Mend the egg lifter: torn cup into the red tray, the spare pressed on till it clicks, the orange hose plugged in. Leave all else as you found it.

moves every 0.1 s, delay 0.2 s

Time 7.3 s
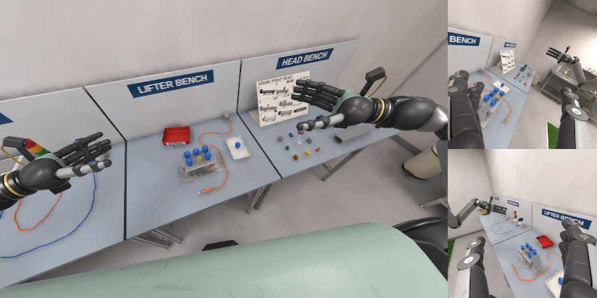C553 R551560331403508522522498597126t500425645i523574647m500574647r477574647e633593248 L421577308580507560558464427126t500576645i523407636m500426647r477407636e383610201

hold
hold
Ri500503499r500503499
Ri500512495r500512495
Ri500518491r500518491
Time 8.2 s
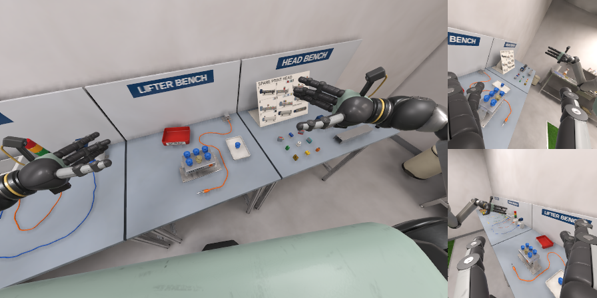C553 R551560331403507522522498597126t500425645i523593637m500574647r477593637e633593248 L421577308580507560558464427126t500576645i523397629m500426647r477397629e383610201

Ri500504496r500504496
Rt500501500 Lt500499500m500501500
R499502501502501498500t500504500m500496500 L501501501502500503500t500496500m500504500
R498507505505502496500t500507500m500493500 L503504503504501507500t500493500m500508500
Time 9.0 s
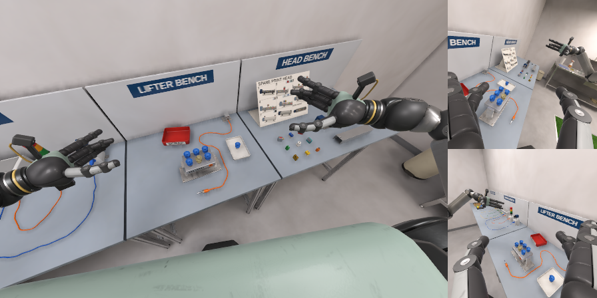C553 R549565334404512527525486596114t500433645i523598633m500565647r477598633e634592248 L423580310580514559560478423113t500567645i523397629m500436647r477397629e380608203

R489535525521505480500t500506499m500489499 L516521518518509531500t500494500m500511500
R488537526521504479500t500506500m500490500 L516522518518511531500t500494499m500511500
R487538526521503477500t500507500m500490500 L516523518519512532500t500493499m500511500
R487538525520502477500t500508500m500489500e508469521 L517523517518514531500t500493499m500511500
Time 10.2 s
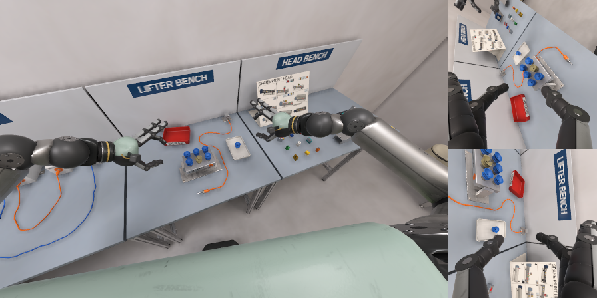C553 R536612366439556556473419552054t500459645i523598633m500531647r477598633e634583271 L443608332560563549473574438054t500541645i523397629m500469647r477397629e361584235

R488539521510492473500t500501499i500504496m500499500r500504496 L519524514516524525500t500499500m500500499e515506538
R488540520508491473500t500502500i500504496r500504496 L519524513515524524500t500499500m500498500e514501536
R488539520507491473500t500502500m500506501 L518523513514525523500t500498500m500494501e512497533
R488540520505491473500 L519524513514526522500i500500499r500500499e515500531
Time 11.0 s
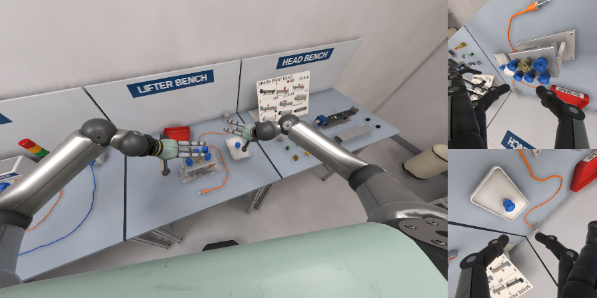C553 R526648385478577560410460518045t500468645i523602629m500530647r477602629e607599295 L459630345541580544409539516044t500533645i523401632m500471646r477401632e375590265

R492528512499492482500 L514516508509519515500i500497497r500497497
R493523509499493486500 L511513506508515511500i500498498r500498498
R495517507499494489500 L509510503506511509500
R496512503499496492500 L507507501504509507500
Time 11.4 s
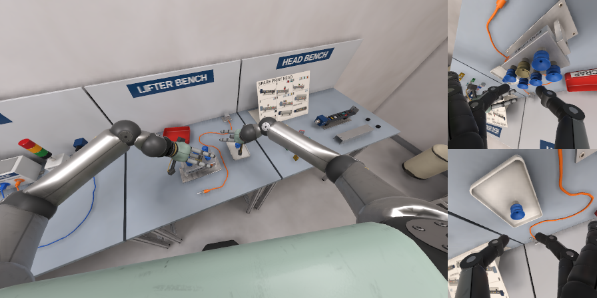C553 R523662391494582557401489504045t500468645i523602629m500530647r477603629e593601304 L466638350535583544413511548044t500532645i523398630m500470646r477398630e382592273

R497507502500497495500 L505503501503506504500
L502502500
R500501499
L500499499
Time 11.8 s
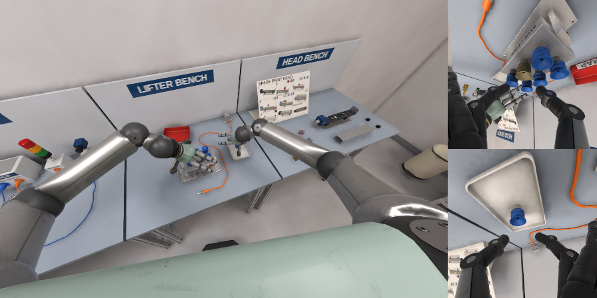C553 R521667393499583556400500498045t500468645i523602629m500530647r477603629e587600307 L468641351533583545419500558044t500532645i523398629m500470646r477398629e385593276

R501499499
hold
hold
hold
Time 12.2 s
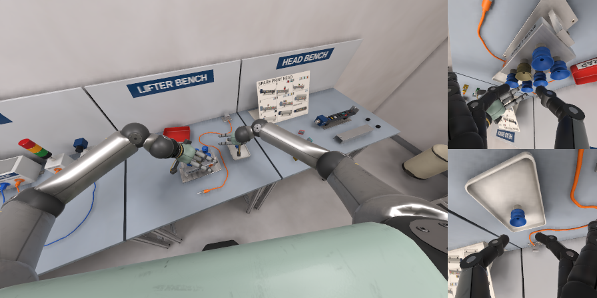C553 R521667393499583556400500498045t500468645i523602629m500530647r477603629e587600308 L468642351533583545418500558044t500532645i523398629m500470646r477397629e385594276

R500498498 L500498498
hold
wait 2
L500507499
L500514498
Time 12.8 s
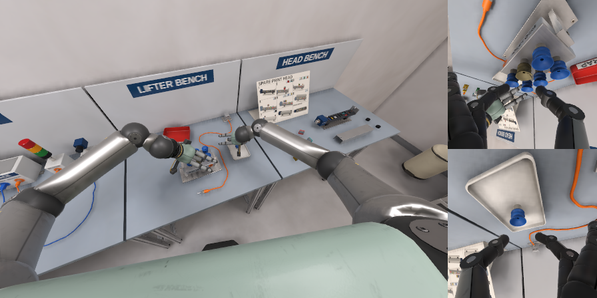C553 R521667393499583556400500498045t500468645i523602629m500530647r477603629e587600308 L468641351533583545418500558044t500532645i523398629m500470646r477398629e385593276

L500517498
L500516498
L501514498
L500511499
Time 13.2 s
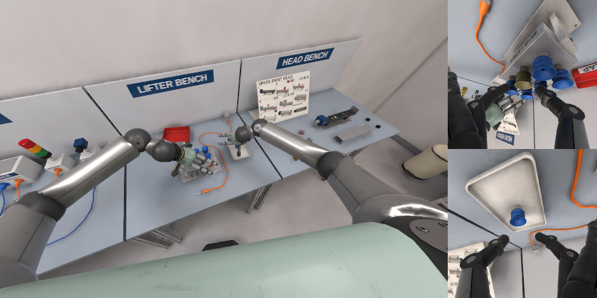C553 R521667393499583556400500498045t500468645i523602629m500530647r477603629e588600308 L468647351533583545418500558044t500532645i523398629m500470646r477397629e385596274

L500506499
hold
hold
Lt500498500m500501500
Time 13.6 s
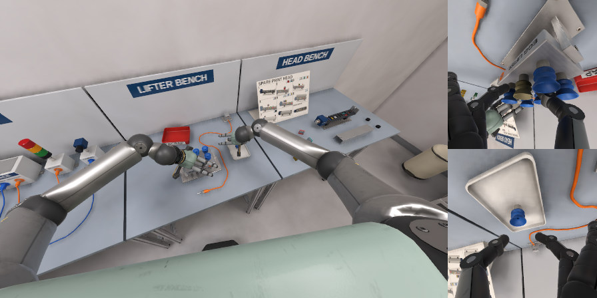C553 R521667393499583556400500498045t500468645i523602629m500530647r477603629e587600308 L468652351533583545418500558044t500532645i523398629m500470646r477397629e385598272

Lt500495500m500505500
Lt500492500m500508500
Lt500489500m500511500
Lt500496499m500505499
Lt500485495i500504503m500522492r500504503
Lt500473487i500506505m500538478r500506505
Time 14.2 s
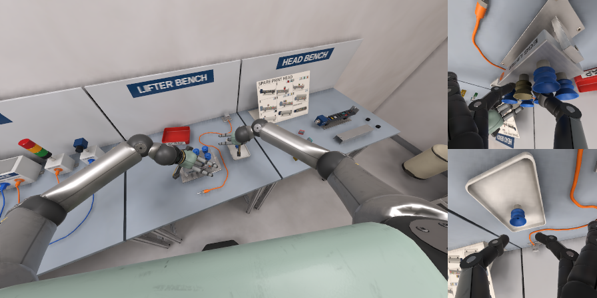C553 R521667393499583556400500498045t500468645i523602629m500530647r477603629e587600308 L468652351533583545418500558031t500526645i523398629m500477646r477397629e385598272

Lt500464480i500506505m500548466r500506505
Lt500465481i500506505m500546467r500506505
L501495499t500464481i500506505m500547467r500506505
L501491499i500507505r500507505
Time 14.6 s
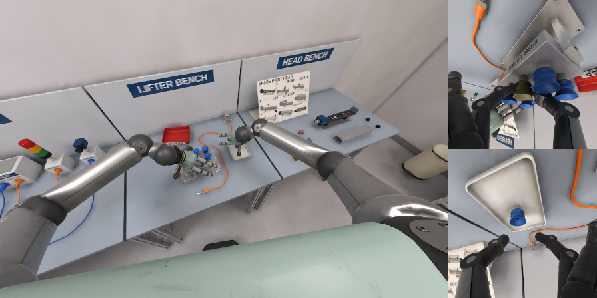C553 R521667393499583556400500498045t500468645i523602629m500530647r477603629e587600307 L468652351532583545418500558023t500523644i523402633m500482645r477402633e385598272

L501488499501500500500i500507504r500507504
L500484498i500506504r500506504
L499483498i500507504m500548466r500507504
L500478499i500507504r500507504
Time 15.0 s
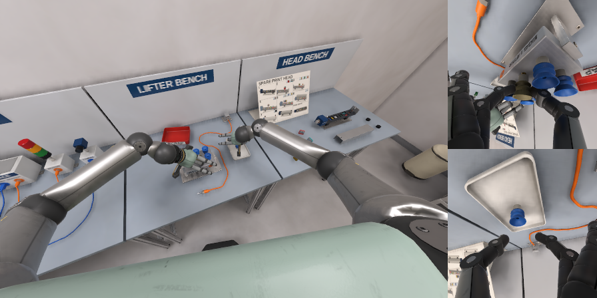C553 R521667393499583556400500498045t500468645i523602629m500530647r477603629e588600307 L468649351533583546419500558023t500522644i523410639m500481645r477410639e385597272

L500478500i500504502r500504502
L500481500i500503502r500503502
L500489499i500503501r500503501
hold
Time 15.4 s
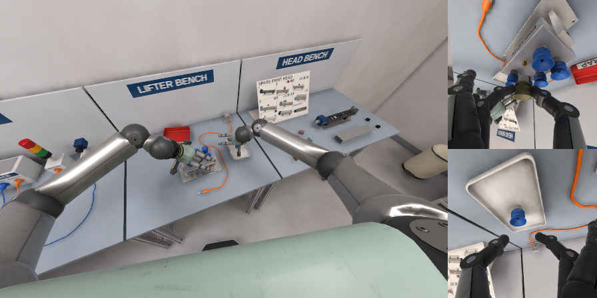C553 R521667393499583556400500498045t500468645i523602629m500530647r477603629e587600308 L468641351533583546418500558023t500522644i523417643m500481645r477417643e385594276

hold
Li500502501r500502501
L500498499
L498490503500498500500
L494484509500496500500e499483511
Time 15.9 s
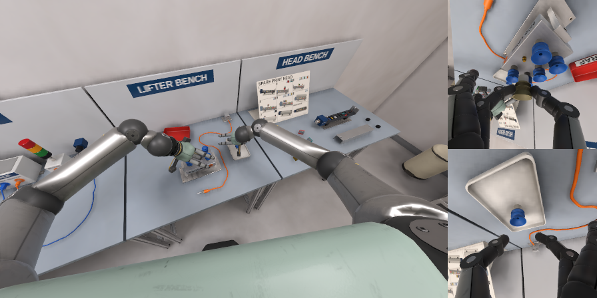C553 R521667393499583556400500498045t500468645i523602629m500530647r477603629e588600308 L468638351533583546418500558023t500522644i523421644m500481645r477421644e385592277

L484489523500491501500e498479513
L475498537500486501500e502487511
L471508543500483500500
L470515545500481500500
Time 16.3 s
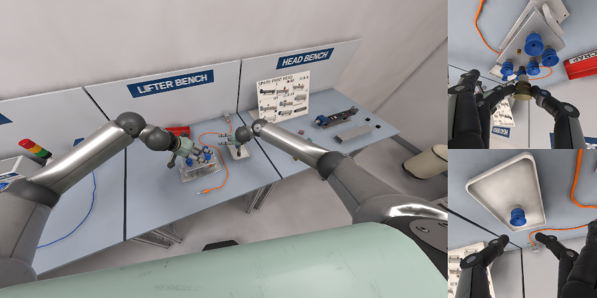C553 R521667393499583556400500498045t500468645i523602629m500530647r477603629e587600308 L464634356529583548415500552023t500522644i523422645m500481645r477422645e384587280

L469520545500481500500
L470523544501483501500e516509509
L470526542501485501500
R501500499 L472528540501487500500
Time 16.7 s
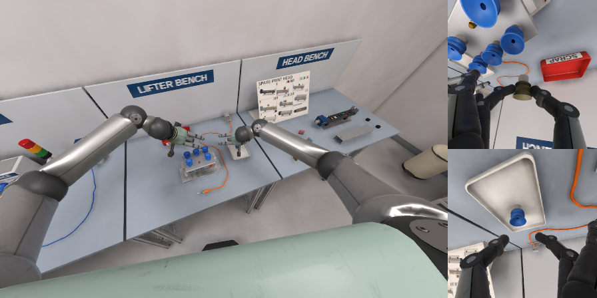C553 R521667393499583556400500498045t500468645i523602629m500530647r477603629e588600307 L451640376516583553404501527023t500522644i523422645m500481645r477422645e389587284

R503505499 L473529540501489500500
R505512498 L473533540501490501500
R504516499 L476537536501493501500
R503516499 L480539530501495500500
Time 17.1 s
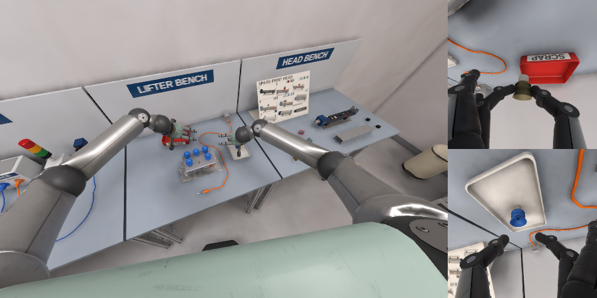C553 R522668393499583556400500498045t500468645i523602629m500530647r477603629e588600307 L438652395505583555400501508023t500522644i523422645m500481645r477422645e397589289

R501514499500500500500 L486535518
R500513498 L493530507501499501500
R499511498 L498526500
R500510498 L501520498
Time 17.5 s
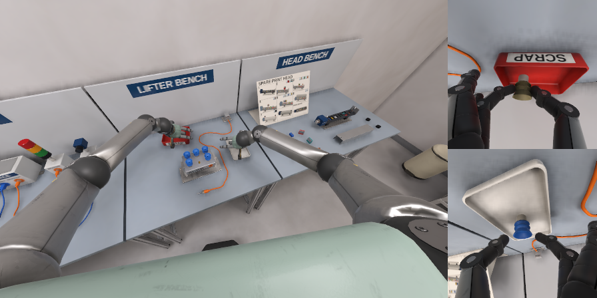C553 R523675393499583556400500498045t500468645i523602629m500530647r477603629e588601306 L429668408500583556400501500023t500522644i523422645m500481645r477422645e409590295

R500505499 L501510498
hold
hold
hold
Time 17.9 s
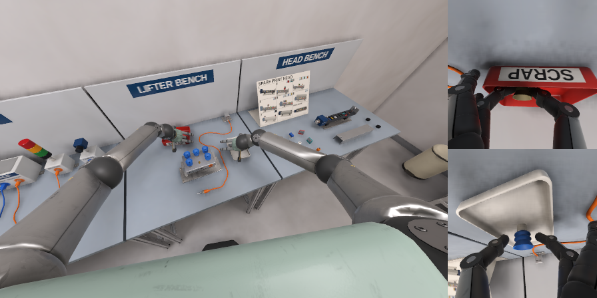C553 R523680393499583556400500498045t500468645i523602629m500530647r477603629e587602306 L429677409499583556400500499023t500522644i523422645m500481645r477422645e415592297

hold
R499500501
R498501503
hold
hold
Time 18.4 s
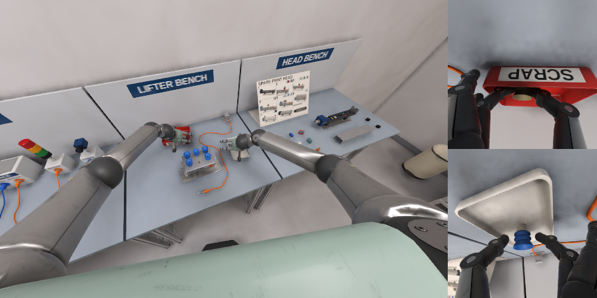C553 R523680393499583556400500498045t500468645i523602629m500530647r477603629e586602306 L429677409499583556400500499023t500522644i523422645m500481645r477422645e415592297

hold
Rt500502500m500498500 L500501497500501500500t500473487m500539477
R500498499t500505500m500495500 L500501497500502500500t500490497m500515495
R500489499t500508500m500491500 L500501497499503500500t500501500m500500501
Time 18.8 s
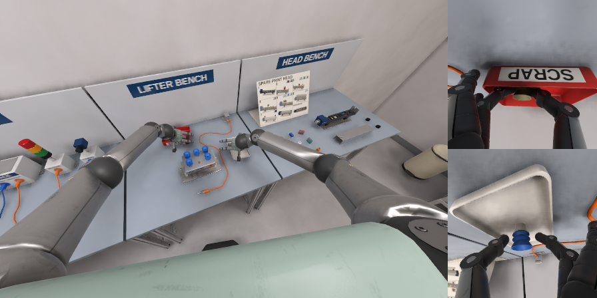C553 R522680394499583556400500498045t500468645i523602629m500530647r477603629e586602307 L429677409499583556400500500023t500522644i523422645m500481645r477422645e415592297

R500478499500499500500t500511500m500489500 L500501498499503500500
R498465498500495500500t500504499i500500501m500494498r500500501 L500501498500503500500t500501500m500500499
R495457494500490500500t500516494i500497503m500476490r500497503e510486506 L500498498m500500499
R488451488500483500500t500529486i500494505m500458475r500494505 L500487497500501500500t500503500m500498499
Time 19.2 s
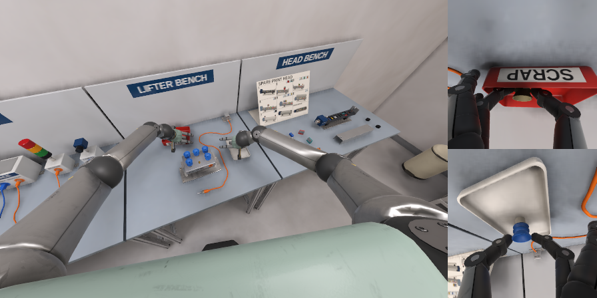C553 R522674394498583556400500497030t500475645i523603629m500522647r477603629e587601307 L428677409502583556400500504027t500524644i523422645m500479646r477422645e416592297

R480451481500478500500t500537480i500494505m500450465r500494505 L500476497t500504500m500497500
R472456474500474500500t500535481i500494505m500451466r500494505 L500466498m500497500
R466463470500472499500t500535481i500494505r500494505 L499460497500499500500i500491495m500496500r500491495
R462469467500470499500i500493505m500451466r500493505 L492456492500497500500t500501501i500486492m500496501r500486492
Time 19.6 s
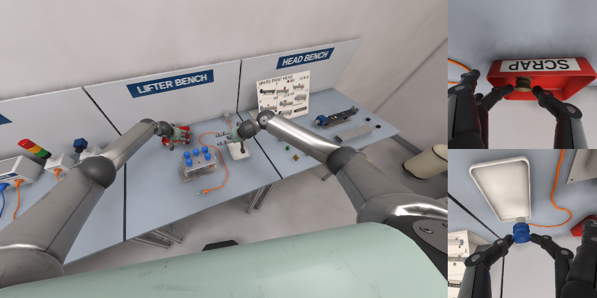C553 R515654388483583554405500470025t500477644i523597633m500520645r477597633e593595308 L428671409502583556400500505032t500527644i523422645m500477645r477422645e411591296

R460475467500469500500i500493505r500493505 L484460486500496500500t500501501i500486492r500484491
R459481465500469500500i500493504r500493504 L484468486500497499500t500501501i500487491m500498501r500485490
R457486463500469500500i500494504r500494504 L488478489i500488491r500489491
R456492463500471501500t500532483i500495503m500453469r500495503 L494489494t500501500i500491493r500495495
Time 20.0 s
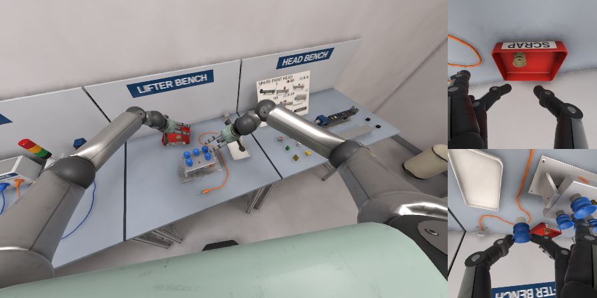C553 R499641374462583541428501431025t500478643i523590639m500520645r477590639e593591311 L424653405500583556400499501038t500529645i523409638m500473646r477407637e400587293

R456497464500473501500t500529486i500495503m500457474r500495503 Li500494495m500499500r500496496
R460506466500477500500t500524490i500495502m500463481r500495502 L500499499r500495495
R466513470500482500500t500518494i500496502m500471488r500496502
R479517481500489500500t500516495i500497501m500475490r500497501
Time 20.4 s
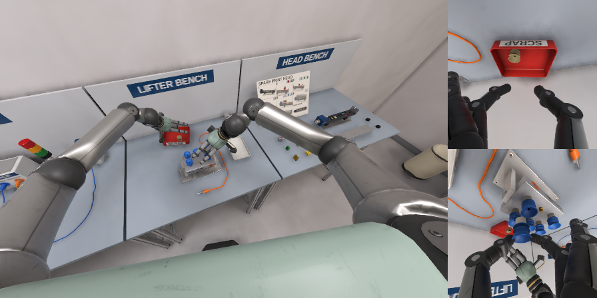C553 R479639358448583521463501407025t500478643i523583643m500520645r477583643e586590315 L422649403500583556400500500039t500529645i523399630m500473646r477403634e396585291

R491517490500494500500t500516495i500497501r500497501
R499510496
R501503499
hold
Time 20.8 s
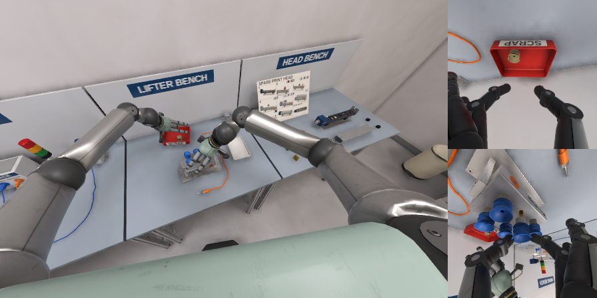C553 R471647351446583513477500403026t500477644i523579645m500520646r477579645e580593315 L422649403500583556400500500040t500530645i523398629m500472646r477403634e396585291

hold
R499499499499500499500
R497500500499500497500
R496500500499500496500
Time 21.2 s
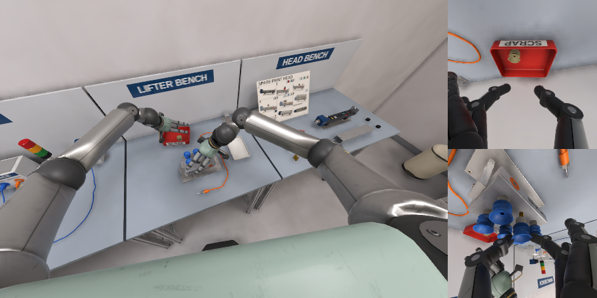C553 R471647351446583513477500403026t500477644i523578645m500520646r477578645e579594315 L422649403500583556400500500040t500530645i523398629m500472646r477402634e396585291

R496501500498500495500
R497502500498500495500
R497502500499500496500
R499504499
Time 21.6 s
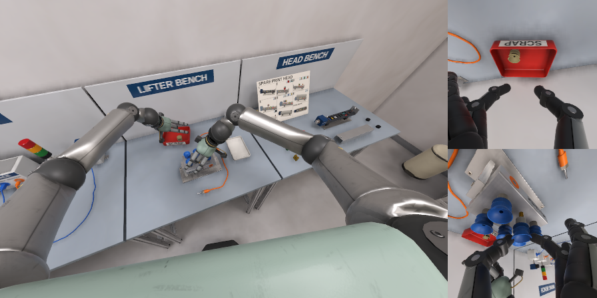C553 R470647352451587511477499403026t500477644i523578645m500520646r477578645e574592317 L422649403500583556400500500040t500530645i523398629m500472646r477402634e396585291

R500506499500500499500
R501508499
R501511499t500520492m500469486
R501511499t500524490m500464481
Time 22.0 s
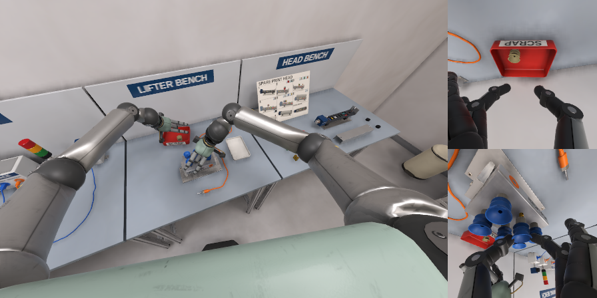C553 R469649352454588511477500403026t500477644i523578645m500520646r477578645e571591319 L422649403500583556400500500040t500530645i523398629m500472646r477402634e396585291

R501511499t500527488m500459477
Rt500530486m500455473
Rt500533483m500452467
R501509498t500534482m500450465
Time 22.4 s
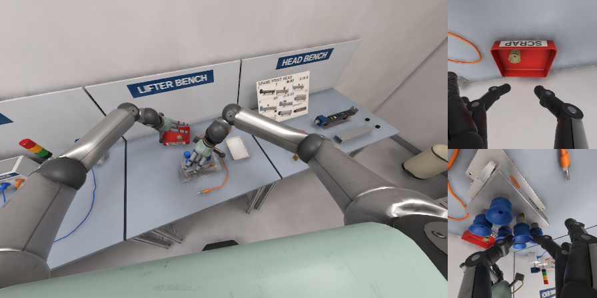C553 R468649353453588511477500403025t500478643i523578645m500520645r477578645e571591319 L422649404500583556400500500040t500530645i523398629m500472646r477402634e396585292

R501504498
R501498498
R502493498
R501489498 L501498498
R501491498t500529486i500498501m500455472r500498501
